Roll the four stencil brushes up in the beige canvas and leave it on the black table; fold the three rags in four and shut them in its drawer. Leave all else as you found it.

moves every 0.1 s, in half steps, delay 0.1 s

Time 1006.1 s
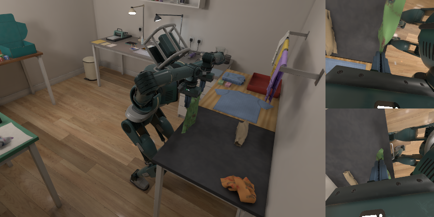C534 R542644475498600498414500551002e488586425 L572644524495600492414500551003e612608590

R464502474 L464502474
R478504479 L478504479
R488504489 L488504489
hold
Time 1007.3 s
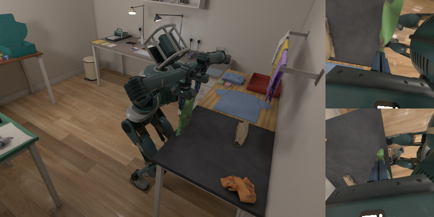C534 R537645470498600497414500551002e481590422 L566644519495600492414500551003e611605583

R514520498498500499500 L515520496
R522528496 L522528496
R528530495 L527530497501500498500
R533528495 L532528496
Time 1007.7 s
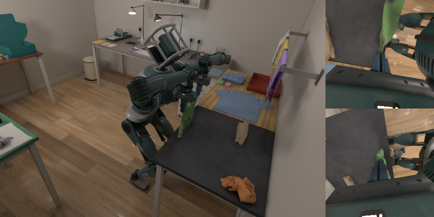C534 R542651470498600497414500551002e486590421 L571651518496600493414500551003e612609584

R537526497 L537524497
R539524501 L538524498
R540522499 L539522501
R540520499 L540520499
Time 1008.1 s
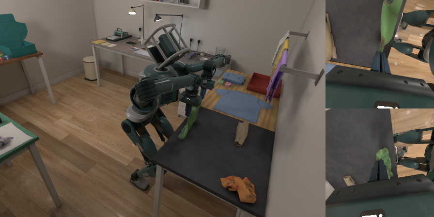C534 R549656469498600497414500551002e494591422 L579655518496600493414500551003e614614588

R540520499 L538520498
R540520499 L537522500
R539522501 L539522501500500500500
R539522501 L540520499
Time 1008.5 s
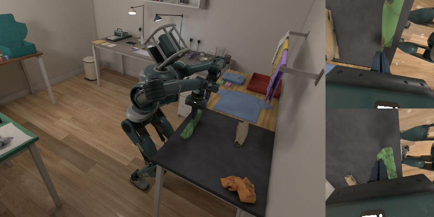C534 R559661469498600497414500551002e502591424 L588661518496600493414500550003e615619591

R542520500 L540520499e501512516
R540520499 L540520499e499508514
R540520499e532502513 L540520499
R538522498 L537522497
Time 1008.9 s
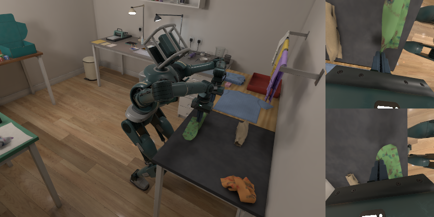C534 R567665469498600497414500551002e510592426 L596665518496600493414500551003e615622594

R538524495 L536522494
R536524494 L537524492
R536524491 L537526492499500502500
R536526491 L535526493
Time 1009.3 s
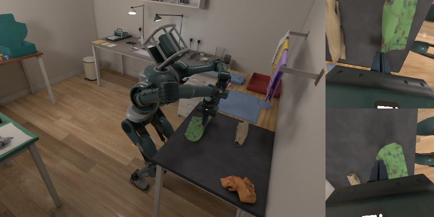C534 R576671468498600497414500551002e516595428 L605671517495600493414499550003e616626594

R536528491 L533526492
R533528492 L533528489
R531528491 L533528489
R531528488 L531528488
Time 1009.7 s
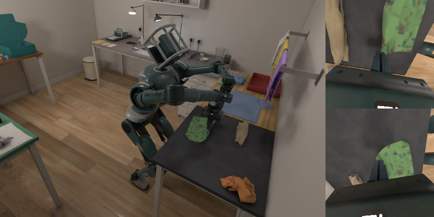C534 R583678466498600497414500551002e523599429 L612677515495600493414499550003e617629593

R532528486 L531528485
R531528485 L531530485
R529530484 L529530484
R529530484 L527530483
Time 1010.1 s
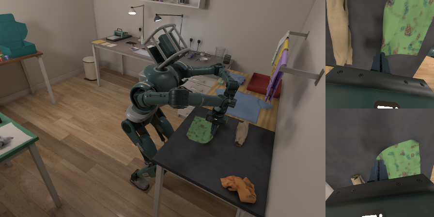C534 R589684462498600497414500551002e527604429 L619684511495600493414500551003e617632590

R527530483 L527530483
R527532483 L527530483e502506484
R529532484 L527532483
R529532484 L527532483
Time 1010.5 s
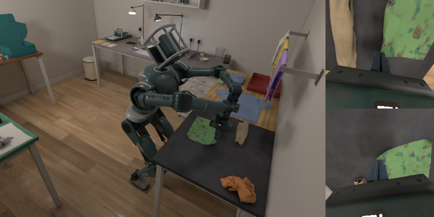C534 R596691459498600497414500551002e532609430 L625691507495600493414500551003e618635586

R526532484 L526532484
R523528485 L525530486
R521526488 L521526488
R517520490 L517520490
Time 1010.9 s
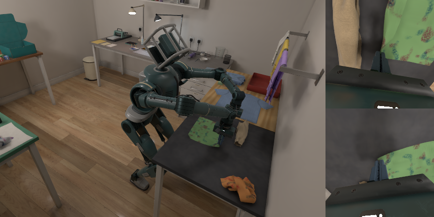C534 R601697456498600497414500551002e536614431 L630697505495600493414500551003e618638582

R512514494 L510514493
R505508496 L505508496
hold
hold
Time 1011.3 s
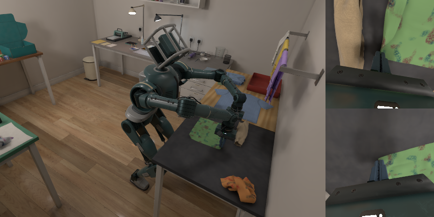C534 R602699455498600497414500550002e537616432 L631698504496600493414500551003e618639581

hold
R495490504 L495490504
R490482507 L490482507
R483474510 L485474511
R478474514 L479472512
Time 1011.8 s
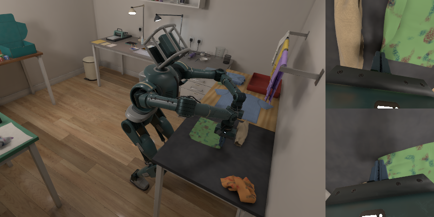C534 R600696456499600497414500550002e535613431 L630696505496600493414500550003e618638583

R474474516502500501500 L475472514
R471476516502500504500 L471474516500500503500
R468478517502500504500 L470478518502500504500
R468480517504500505500 L469482519504500505500
